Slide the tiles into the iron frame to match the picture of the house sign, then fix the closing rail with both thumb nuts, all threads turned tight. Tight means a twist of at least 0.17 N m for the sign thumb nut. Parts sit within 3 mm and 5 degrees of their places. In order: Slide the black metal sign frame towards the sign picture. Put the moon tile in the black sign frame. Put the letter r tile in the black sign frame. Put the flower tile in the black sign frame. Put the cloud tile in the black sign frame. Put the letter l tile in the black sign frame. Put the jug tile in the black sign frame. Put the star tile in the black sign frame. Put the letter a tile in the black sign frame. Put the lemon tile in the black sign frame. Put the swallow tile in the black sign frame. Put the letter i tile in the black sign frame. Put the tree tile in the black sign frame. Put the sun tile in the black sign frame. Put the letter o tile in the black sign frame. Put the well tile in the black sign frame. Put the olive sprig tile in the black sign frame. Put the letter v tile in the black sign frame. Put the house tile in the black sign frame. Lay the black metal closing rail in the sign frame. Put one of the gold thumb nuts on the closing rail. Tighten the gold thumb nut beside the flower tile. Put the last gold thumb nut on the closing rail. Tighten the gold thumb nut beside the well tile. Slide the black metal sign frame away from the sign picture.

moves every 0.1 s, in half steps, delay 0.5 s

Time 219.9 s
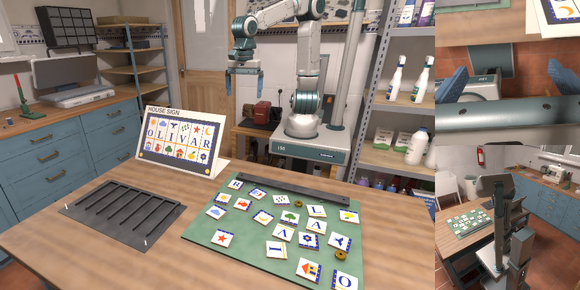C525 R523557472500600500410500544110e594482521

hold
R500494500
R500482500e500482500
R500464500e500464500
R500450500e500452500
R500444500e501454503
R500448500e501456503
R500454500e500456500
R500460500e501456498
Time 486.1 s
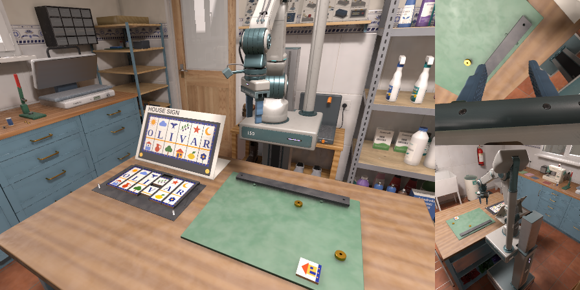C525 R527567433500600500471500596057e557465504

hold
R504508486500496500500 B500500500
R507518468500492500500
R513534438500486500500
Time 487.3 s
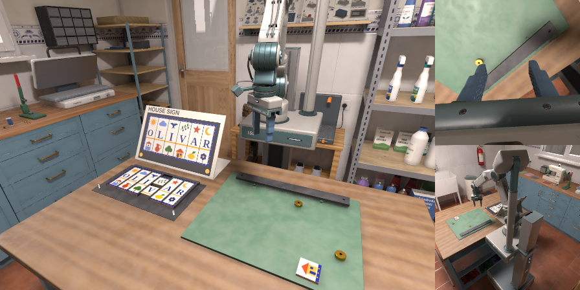C525 R533579411500600500454500589057e554473482

R527566383498472499500
R524564384500472500500
R524566386499472502500
R525564389497472501500
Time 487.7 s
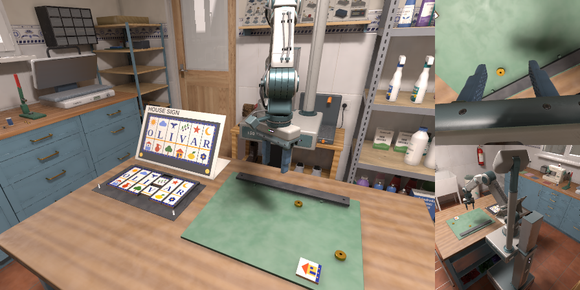C525 R538592388500600500438500578057e553487461

R523562393497474501500
R520558406498478499500
R516560424498482499500
R509552452498488499500
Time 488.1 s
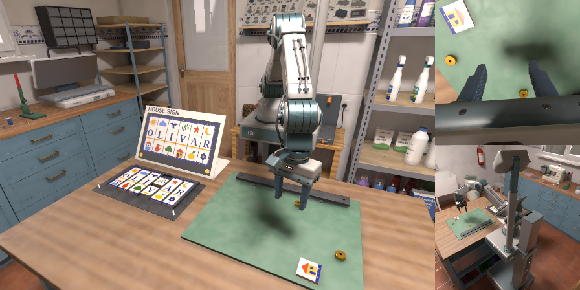C525 R544607362500600501422499563057e553509443

R503542477
R499526491
R499516497
hold
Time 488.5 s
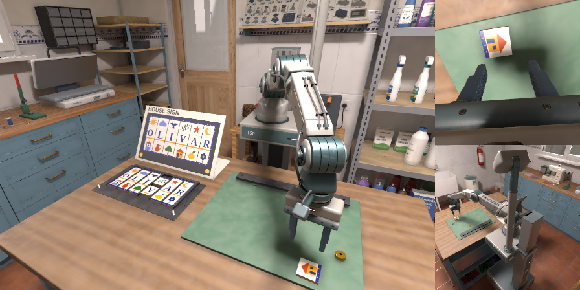C525 R548618346500600501415500552057e554538431

hold
R500500500
hold
hold
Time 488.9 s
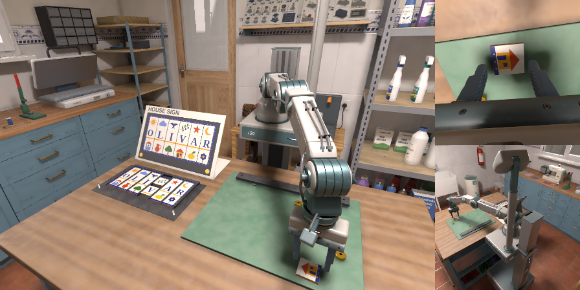C525 R549624343501600500413500550057e555549429

R499510502499498502500
R497518501
R497524501
R498524499
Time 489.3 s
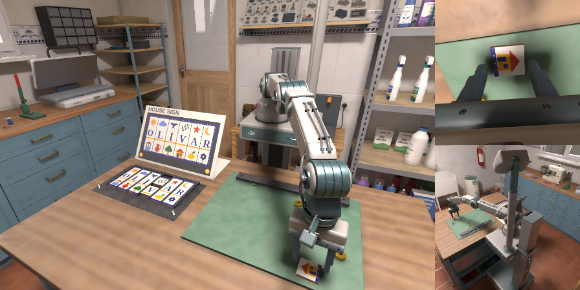C525 R549625343500600500414500550057e555549429

R500522500
R500518500
hold
R500504500
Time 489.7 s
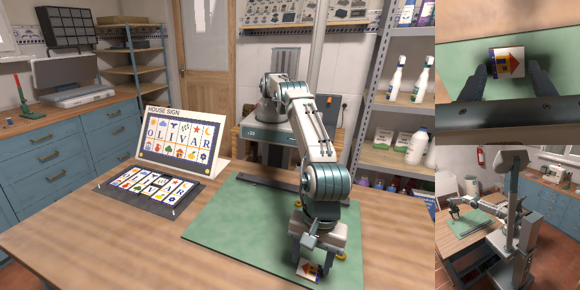C525 R548628343500600500413500549057e555550429

hold
hold
R500498500500500500460
R500498500500500500460
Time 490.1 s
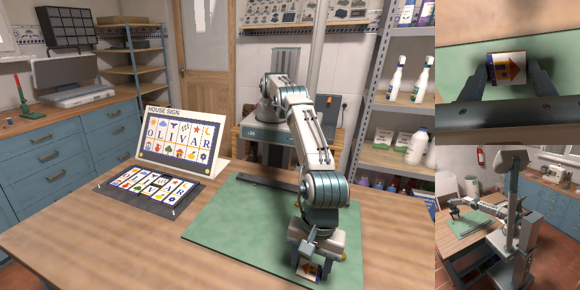C525 R548631343500600500413500549057e555553429

R500500500500500500460
R500500500500500500490
R500500500500500500490
R499500502500500500490
hold
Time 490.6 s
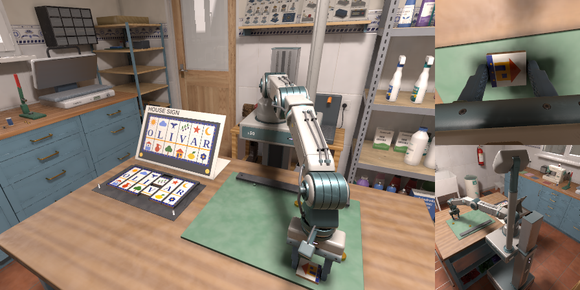C525 R548631343500600500413500549049e555553429

hold
R500490500
R500474500
R492452503500502500500
R480436511500506500500
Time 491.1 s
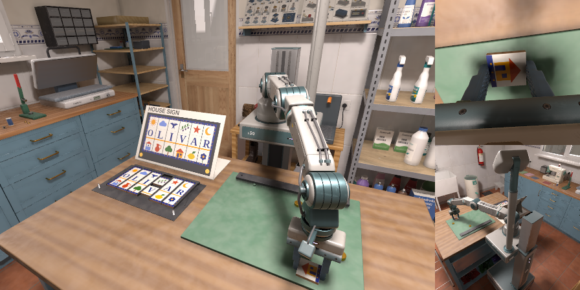C525 R548631343500600500413500549049e555552429

R458438524500514500500
R431460541501524498500
R407482557501534498500
R389494564500540500500
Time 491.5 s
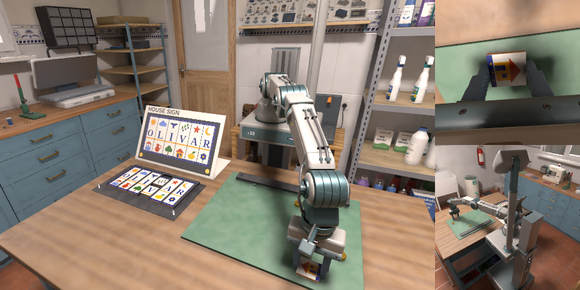C525 R548628343500600500413500549049e555549429

R382496570500542500500
R379500571502542501500
R379500571502542501500
R379500571500544500500
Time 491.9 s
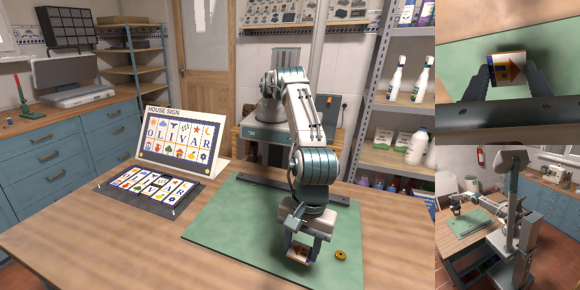C525 R538618349500600500420500560049e548532433

R379498573500544500500
R379498573500542500500
R379500571500542500500
R379500571500542500500
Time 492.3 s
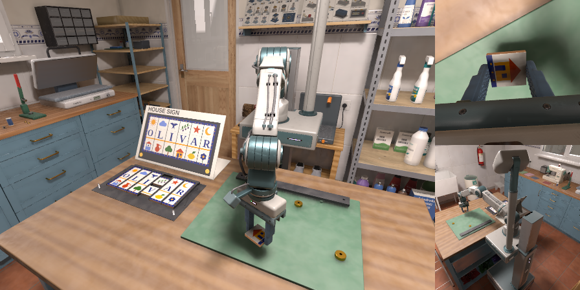C525 R512618364500600500443500582049e537522440

R379498571500544500500
R379498571502544501500
R379500571500542500500
R379502571500542500500
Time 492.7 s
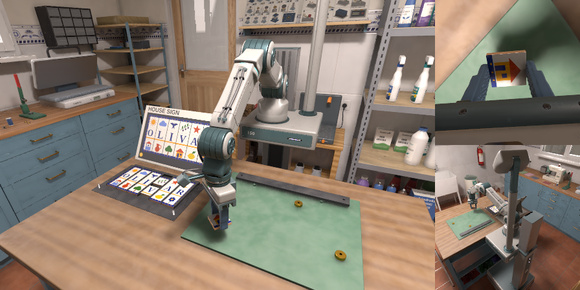C525 R490618377500600500467500594049e526518446

R379500571500542500500
R379498571500542500500
R385500569500542500500
R392502566499538502500
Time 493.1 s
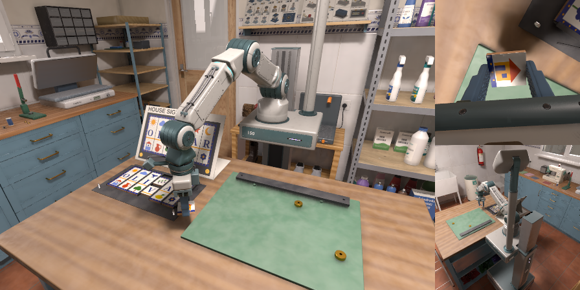C525 R463618392500600500500500600049e515520451

R414512551499530502500
R442530534500522500500
R468542519500512500500
R486544507
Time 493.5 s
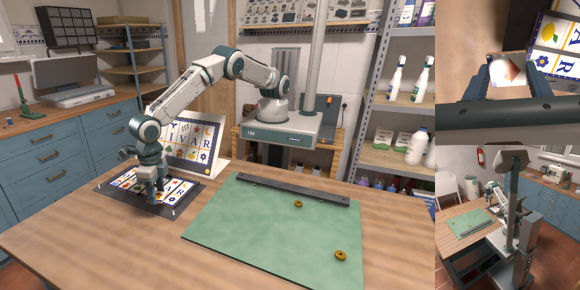C525 R442618404501600500526500597049e502528458

R497532501
R502522501
R500510500
hold
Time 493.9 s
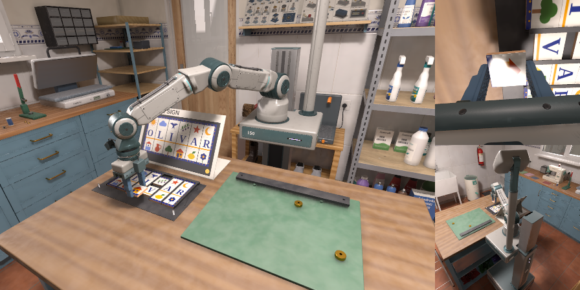C525 R426622414500600500545500589049e494538462

hold
R500500500
hold
R500502500
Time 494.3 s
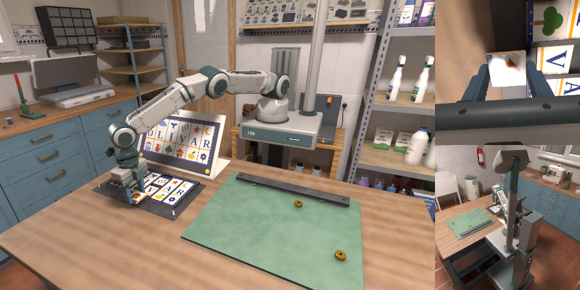C525 R425628414500600500545500589049e493541462

R500510500
R500518500
R500524500500502500500
R502522501
R504514506
R509504515
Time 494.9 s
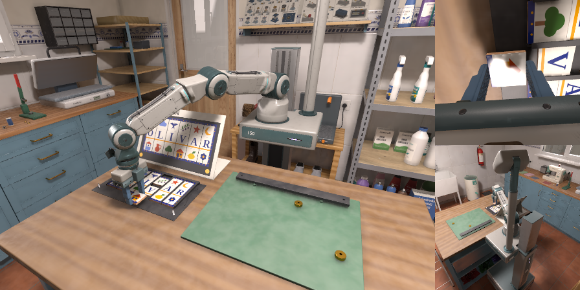C525 R425629414500600500545500589049e493542462

R515502526
R518502534
R518502534
R516502530
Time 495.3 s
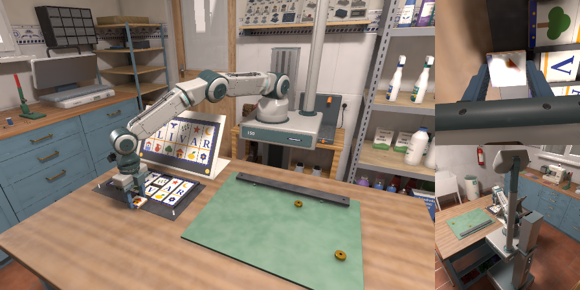C525 R425633414500600500546500589049e493544461

R511502520
hold
hold
hold
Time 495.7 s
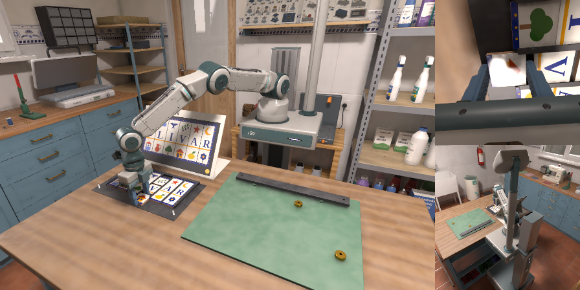C525 R429633421500600500546500589049e495535462

R498502499500500500510
R498502499500500500508
hold
hold
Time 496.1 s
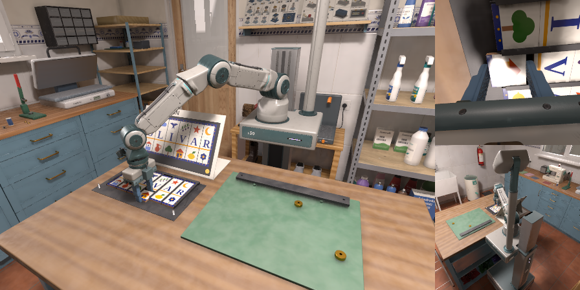C525 R430633423500600500546500589049e495532463

hold
hold
hold
hold
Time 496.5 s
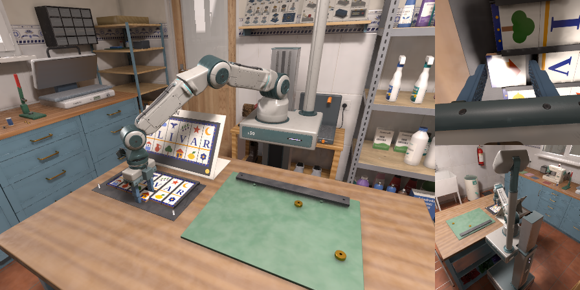C525 R429633423500600500546500589057e495532463

R500498500505500498500
R500494500511500494500
R500492500517500490500
R501492503517500490500
R504494506514500493500
R507496514508500497500
R510498517
R511500520
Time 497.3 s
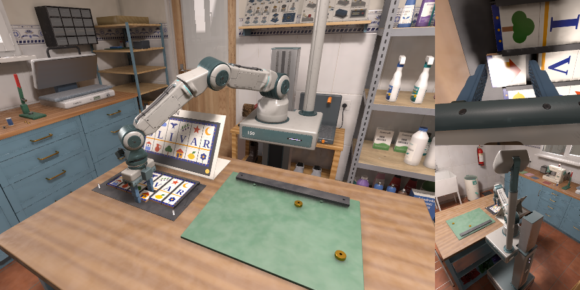C525 R429632423504600507546492589057e495537462

R509500515
hold
hold
hold
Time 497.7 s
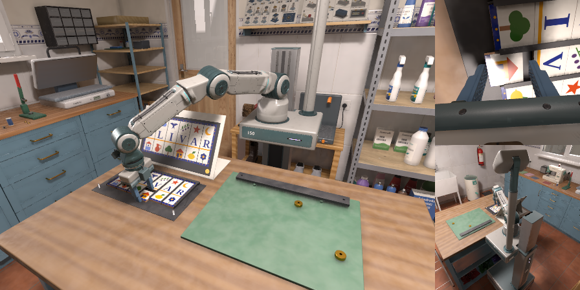C525 R430631425507599514545485588057e495539461

R497486497
R498470495497500503500
R503450493489500506500
R516440494481500509500
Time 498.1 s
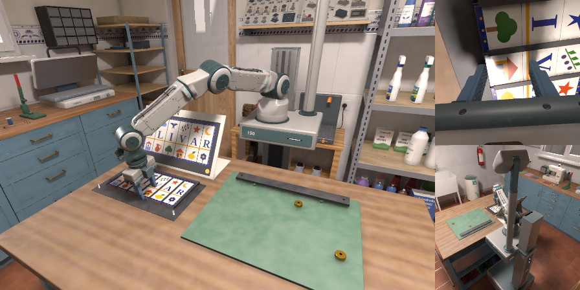C525 R432631427507599513545485588057e495536461

R539446495481500509500
R567462495486500507500
R598482493
R620492494
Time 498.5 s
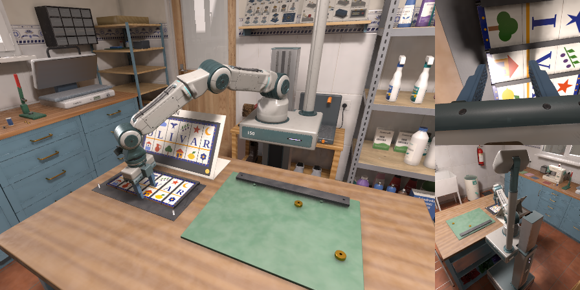C525 R432626426505599511546488588057e497531462

R630498496500500500500
R632498496
R631500498
R632500496
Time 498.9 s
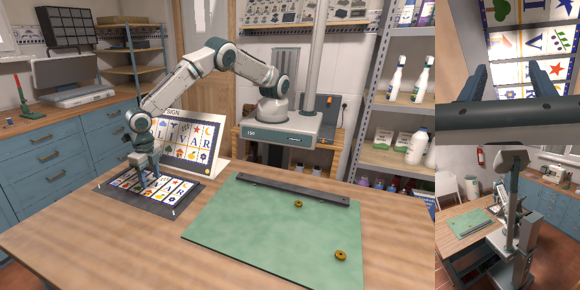C525 R444618425500600500546500589057e506512464

R632500496
R632500496
R633500497
R632500496
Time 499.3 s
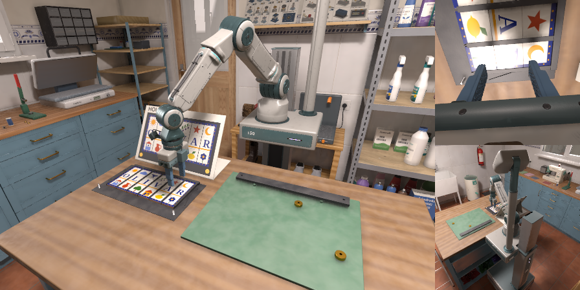C525 R467618425499600500546500589057e521499463

R632498496
R632500496
R632500496
R633500497e567482506
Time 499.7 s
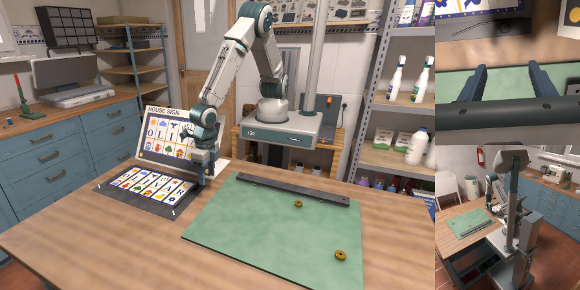C525 R493618425499600500546500589057e535491463

R631500498e569486507
R629500497e571488506
R616502498
R598504498
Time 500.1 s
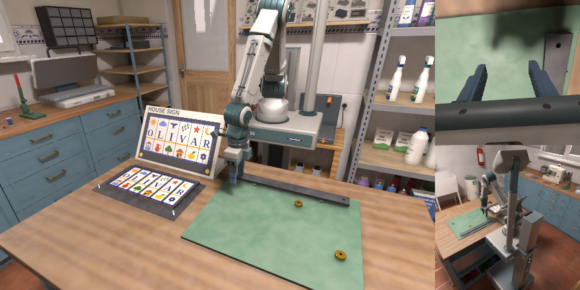C525 R523618424500600500546500589057e551486463

R566510497
R539516499
R516516498
R504512500
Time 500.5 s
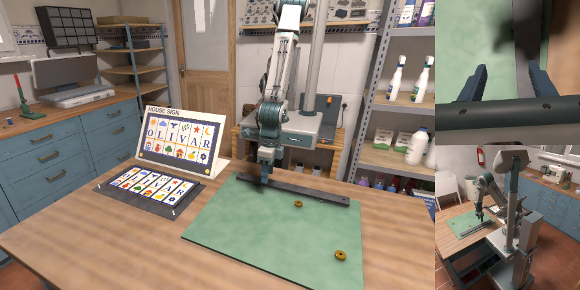C525 R548618424499600500546500589057e565483465

hold
hold
hold
R500516500
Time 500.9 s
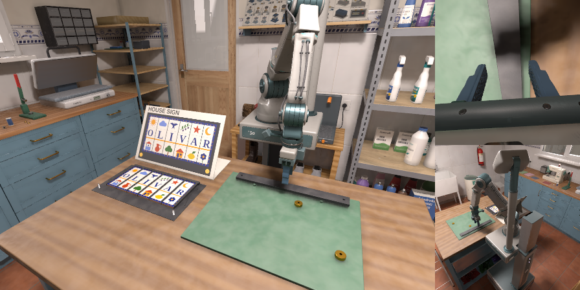C525 R558621424500600500546500589057e570485463

R501530498
R501536498
R503530499
R502518501
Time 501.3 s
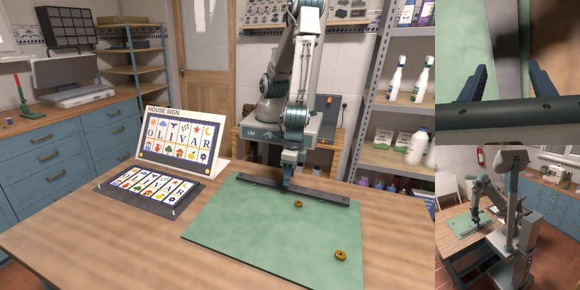C525 R558621424500600500546500589057e570485463

hold
hold
R499500502
hold
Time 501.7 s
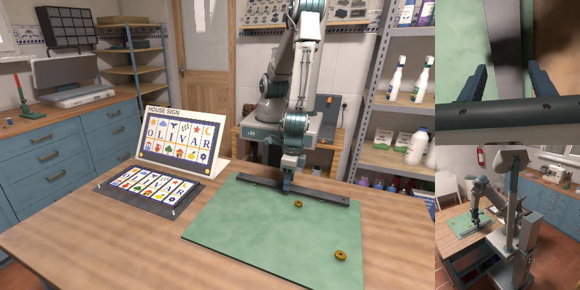C525 R558627423500600500546500589057e569489458

hold
R500500500500500500460
R500500500500500500460
R500500500500500500460
R500500500500500500490
R500500500500500500490
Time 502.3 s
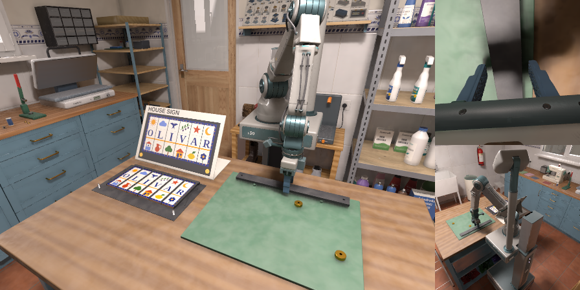C525 R558628424500600500546500589057e569490458

R500500500500500500490
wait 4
R500496500
R500484500
R496466500
R485444500
R466432499
R436444497
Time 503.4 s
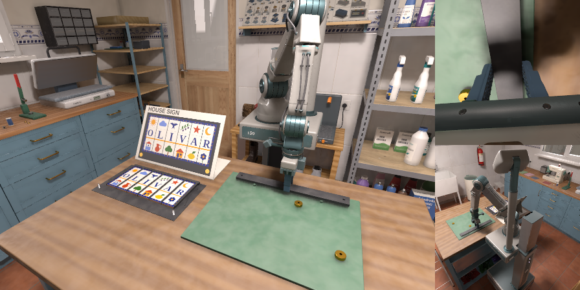C525 R558628423500600500546500589040e569490458

R406468497
R382488498
R369496497
R364498499
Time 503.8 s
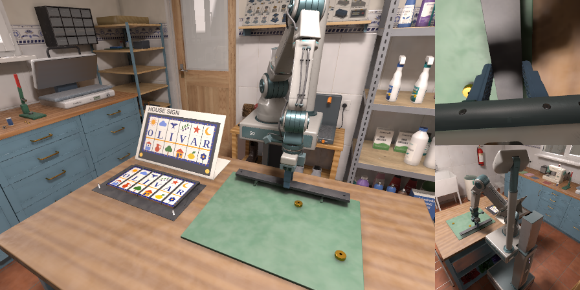C525 R556619423500600500546500589040e569484464

R364498499
R364498498
R364496498
R364498498
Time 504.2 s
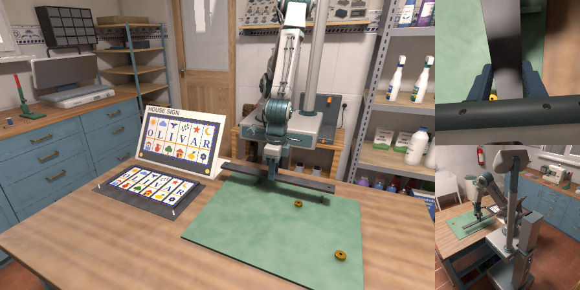C525 R537615423500600500545500589040e557483465

R364498498
R366498498
R366498498
R366498498
